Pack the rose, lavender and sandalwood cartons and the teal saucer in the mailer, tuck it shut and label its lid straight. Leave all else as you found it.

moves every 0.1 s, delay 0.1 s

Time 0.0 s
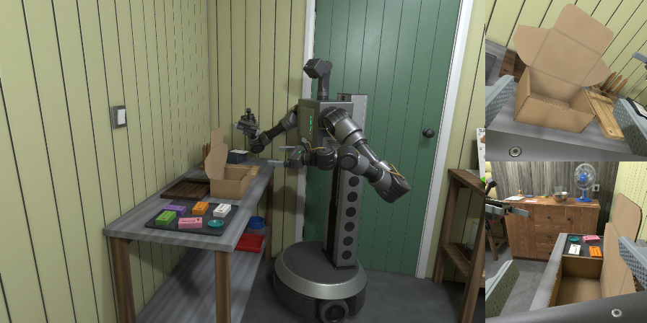C515 R504560648488508401404474509110e524599757 L534573565414507551547470583110e648598536

hold
R502500500502501499500
R505500500506502496500
R510500500511503494500
R514501500514503492500
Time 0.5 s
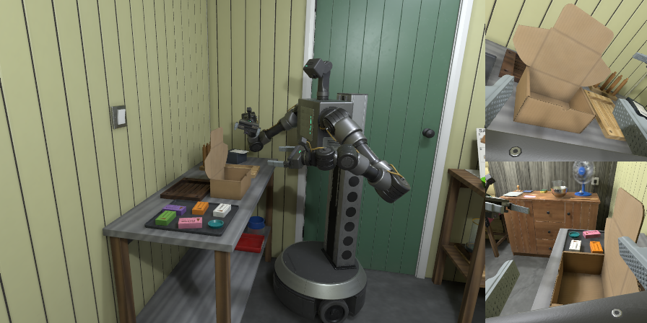C515 R506560648487514402403477510110e522596757 L533573565414507551547470583110e648598536

R515501501516504490500
R515500501517504490500e469435498
R515500501517505490500e472424500
R516500502517505490500e478419499
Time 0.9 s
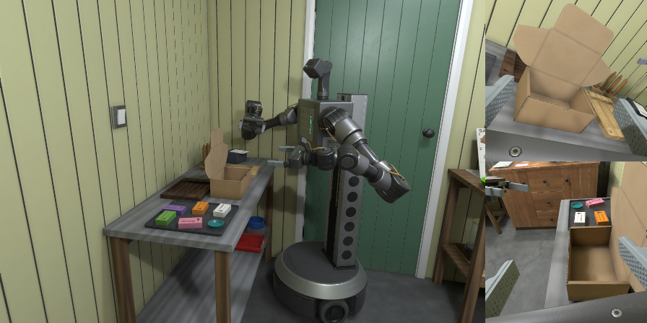C515 R512560648485537408401488511110e510576757 L533573565414507551547470583110e648598536

R516500503517505490500e485418495
R517500503517504490500e491420491 Le499500500
R517500502517504489500e498423488
R517500503517505489500e503428485
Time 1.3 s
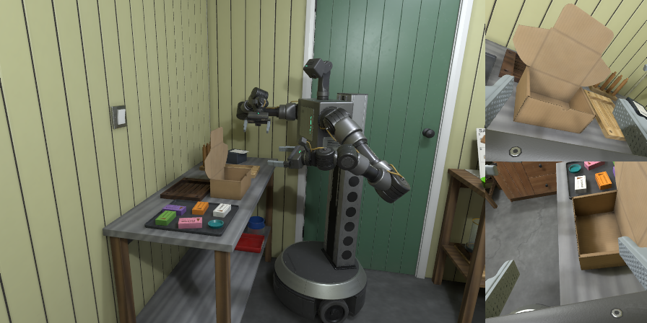C515 R519560649486560421401499517110e504543755 L534573565414507551547470583110e648598536

R517499503517505490500e507435482
R517499503517504490500e509445479
R517499503517504490500e511450478
R517498503517504490500e511458477
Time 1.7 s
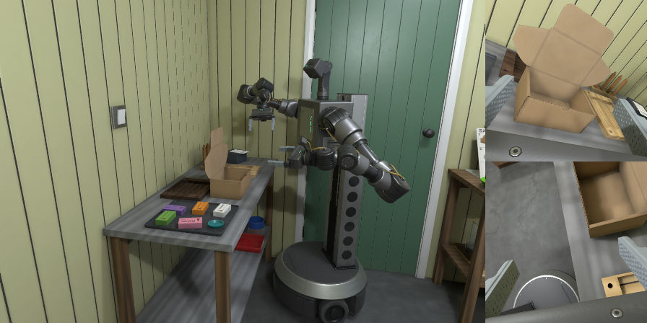C515 R526560650491579439403508524110e506516748 L534573565414507551547470583110e648598536

R515498503514504492500e510469480
R511499502510503494500e508478485
R507500501506501496500e506486491
R503500501503500498500
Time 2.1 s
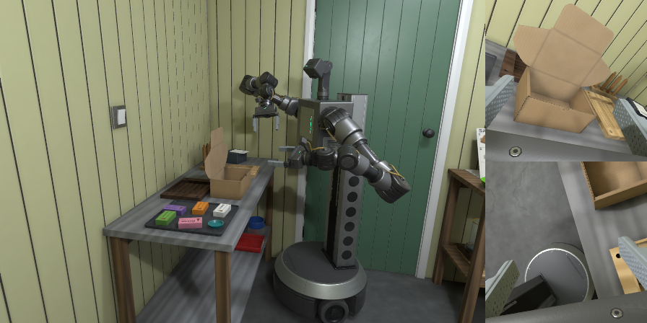C515 R531560651497589454406513531110e510502740 L534573565414507551547470583110e648598536

hold
hold
hold
B500500502
B500500508
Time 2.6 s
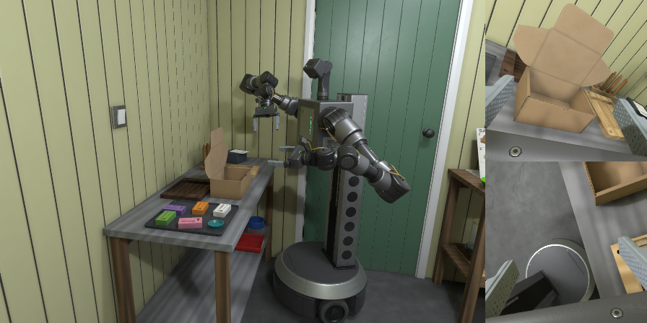C515 R532560651498590456406514531110e511500739 L534573565414507551547470583110e648598536

B500500517
B500500526
L501500499 B500500534
B500500542
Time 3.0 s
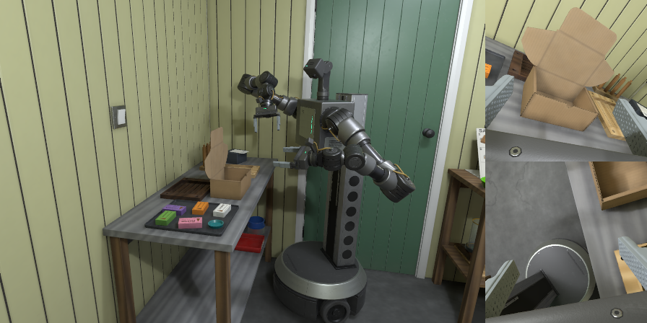C515 R533560647501590456404514526110e508500734 L540573560412507546542470585110e654598538

B500500549
L501500500 B500500555
R500500499 B500500562
L501500500 B500500568
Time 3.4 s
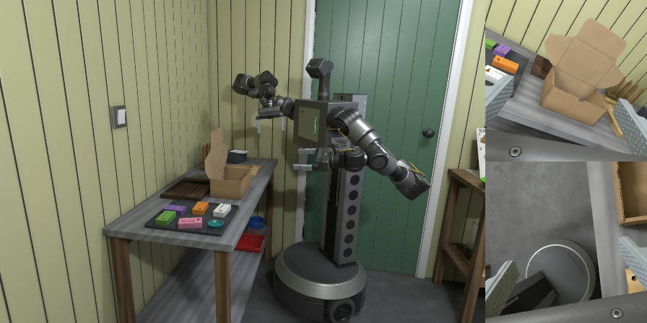C515 R537560634508590457402514511110e500500718 L557573549406507532529470591110e672598544

B500500572
R501499500 B500500576
B500500579
L501499500 B500500583
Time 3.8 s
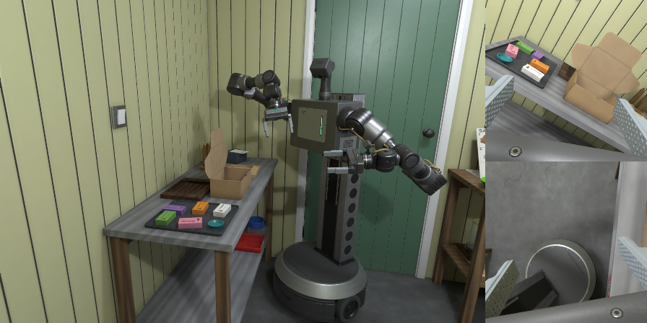C515 R548560616517590459402514490110e493500691 L585573538401507511508470595110e698598558

B500500583
B500500583
B500500585
B500500583
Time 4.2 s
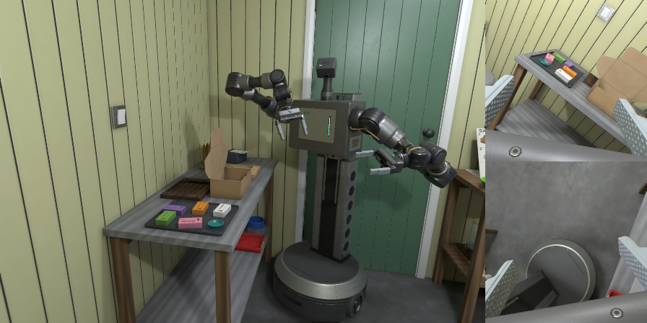C515 R563560600526590465407514466110e492500659 L619573533401507486485470594110e723598580

B500500580
B500500577
B500500574
B500500571
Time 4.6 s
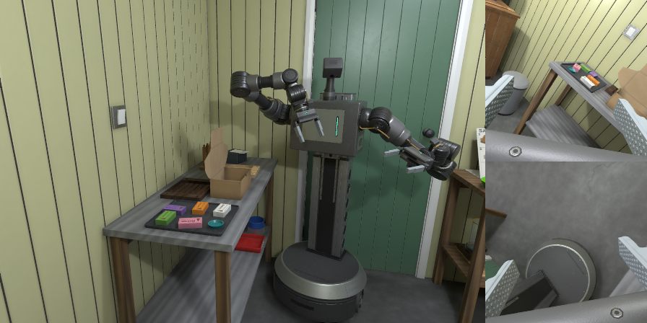C515 R582560588534590472418514445110e498500628 L652573537407507463463470588110e742598607

L499500500 B500500566
B500500558
R499500500 B500500552
B500500545
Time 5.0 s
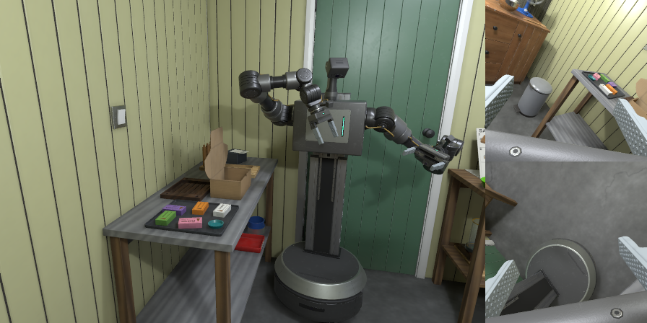C515 R598559582539590479430514430110e509500605 L676573545416507446447469579110e752598632

B500500538
L499500500 B500500530
B500500522
R499500501 B500500513
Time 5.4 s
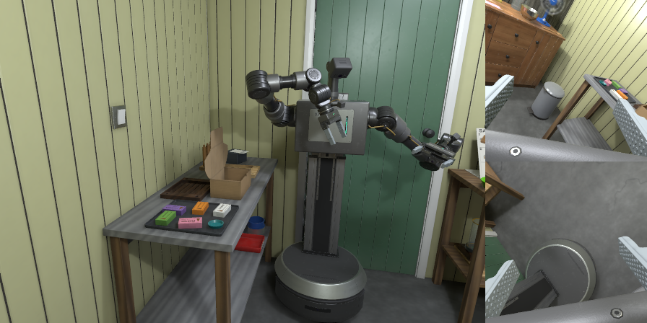C515 R607560580541590483438514423110e517500592 L689573552422507438439470573110e755598648

R498500501 L498500499
B505500500
B512500499
B521500499
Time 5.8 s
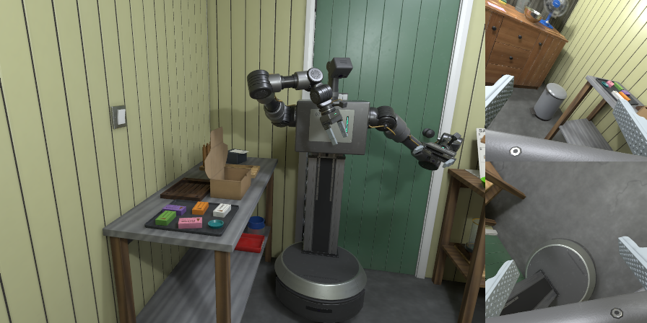C515 R608559580541590483439513422110e518500589 L690572552423507437438470572110e756598650

B528500500
B536500500
B543500500
B550500499
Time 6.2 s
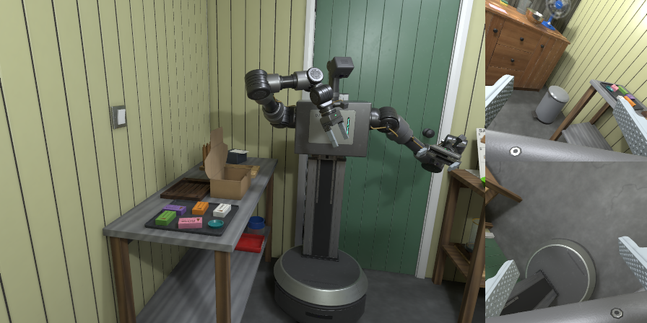C515 R605559566541590483439514422110e516500578 L687573539423507437438470572110e753598639

B555500500
L500500499 B561500500
B565500500
B569500500
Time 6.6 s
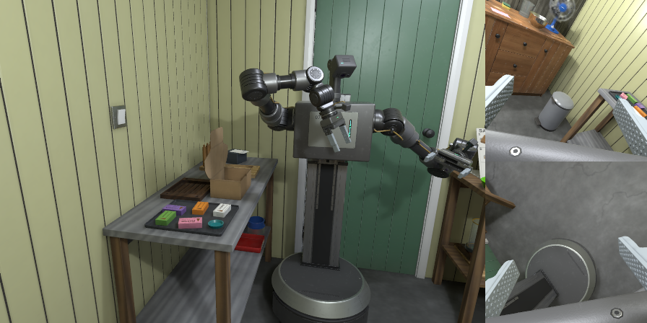C515 R599559543541590483439514422110e510500556 L682573515423507437438470572110e748598616

B570500500
B571500500
R500500500 B571500500
B571500500
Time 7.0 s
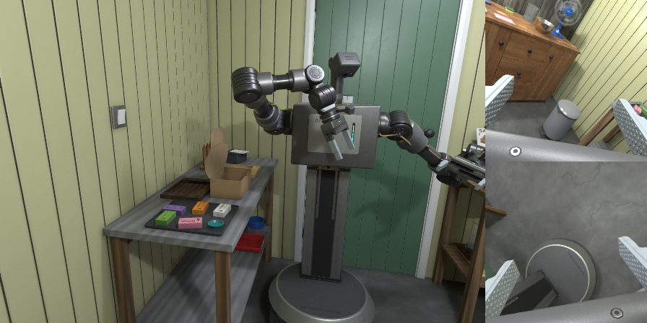C515 R592560513541590484439514422110e504500527 L675573485423507437438470572110e741598587

B571500500
B569500500
B564500500
B560500500
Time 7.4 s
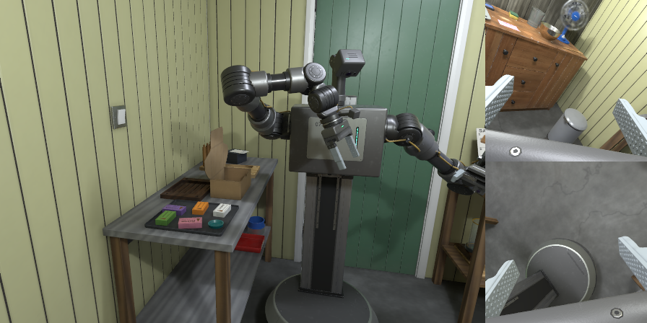C515 R585560483541590484439514422110e497500497 L668573456423507437438469572110e734598558

B555500500
B549500500
B543500500
B536500500
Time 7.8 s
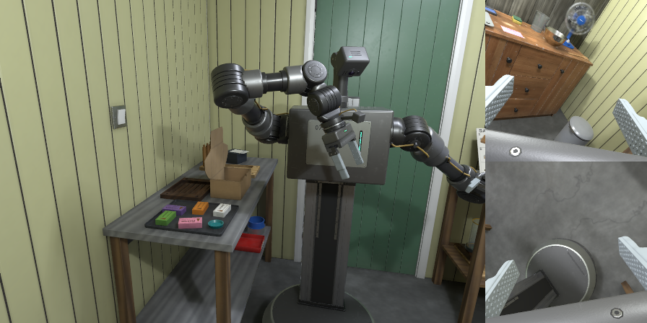C515 R580560462541590484439514422110e491500474 L663573434423507437438469572110e729598534

L500499502 B529500500
B520500500
B512500500
B504500499
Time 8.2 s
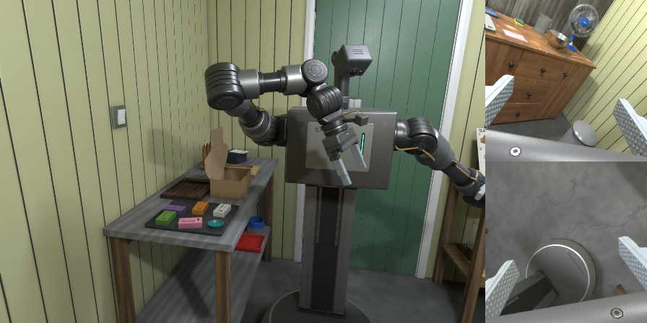C515 R578560450541590484439514422110e488500461 L660573423423507437438469572110e726598522

B499500495
B497500489
B496500482
B494500476
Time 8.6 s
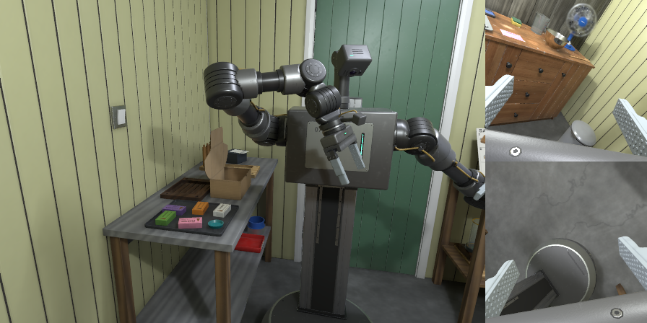C515 R576559452540590483437514423110e487500462 L658573422422507438439470573110e725598520

R499500500 B493500469
L499499501 B492500463
B490500457
R499500500 L499500500 B488500451
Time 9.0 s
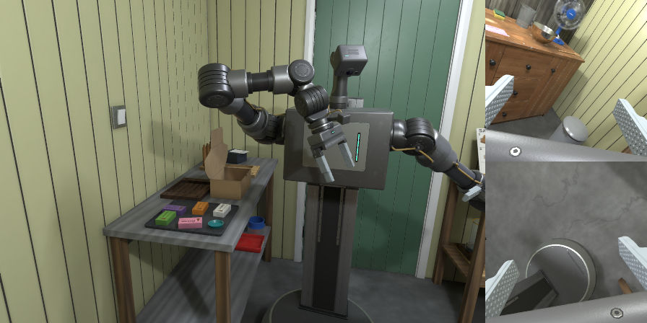C515 R568560456539590479430514430110e481500474 L647573419416507446447470579110e724598510

L499500500 B487500445
B486501439
B486501435
B485501432
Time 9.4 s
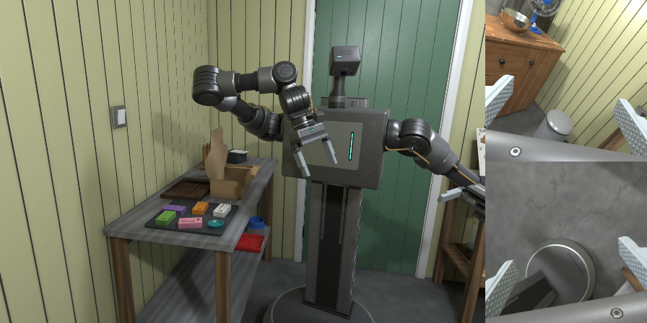C515 R556560467535590473419514443110e474500498 L627573417408507461461470587110e719598494

B483501428
R500500501 L500500500 B482501423
B481501420
B481501418
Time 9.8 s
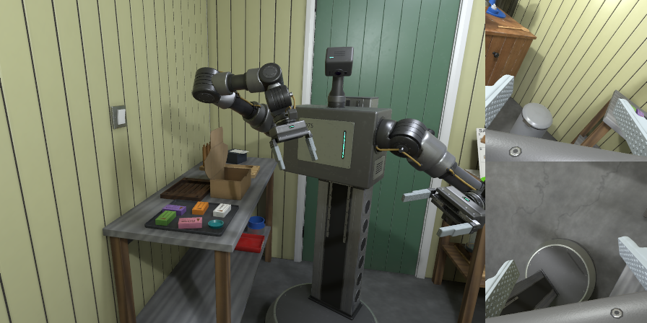C515 R543560483528590466409514462110e470500530 L601573418402507482481469593110e708598475

R500500500500501500500 B481501417
B480502413
B480502414
R500499501 B480502414
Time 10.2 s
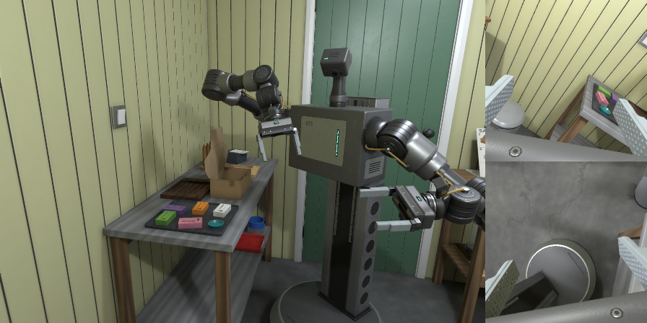C515 R533560504518590460402514486110e474500568 L573573427400507507505469595110e691598455

B481502414
L500500500 B481502414
B481502416
B480502418
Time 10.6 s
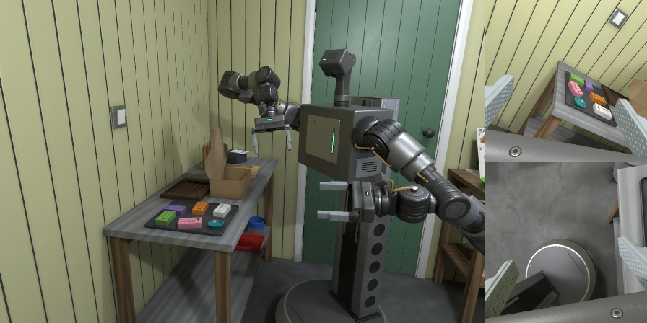C515 R528560528507590457402514512110e487500605 L548573443406507532529469591110e669598440

B481502422
B482502424
B484502427
B484502430
